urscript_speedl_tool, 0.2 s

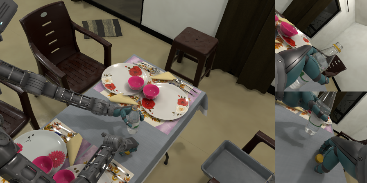R 46 1272 747, 0 100 0, 79 0 61, 54, tips 15 12 124, 24 81 126, 6 81 125, -10 40 66. L 84 1171 872, 66 11 -74, -74 -1 -67, 70, tips 15 -3 125, 21 -88 125, 4 -89 125, -12 -89 122. Base. Camera 2026, 6 73 68, 100 -8 0

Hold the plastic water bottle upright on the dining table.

speedl(in_tool([-0.003, 0.001, -0.013, 0.00, 0.00, 0.00]), a=5) # right
rq_move(110) # right
set_thumb([0.000, 0.000, 0.000]) # right
set_index([0.000, 0.000, 0.000]) # right
set_middle([0.000, 0.000, 0.000]) # right
set_ring([0.000, 0.000, 0.000]) # right
speedl(in_tool([0.000, 0.000, 0.000, 0.00, 0.00, 0.00]), a=5) # left
rq_move(91) # left
set_thumb([0.000, -0.012, 0.000]) # left
set_index([0.000, 0.016, 0.000]) # left
set_middle([0.000, 0.016, 0.000]) # left
set_ring([0.000, 0.016, 0.000]) # left
set_base([0.000, 0.000, 0.00])
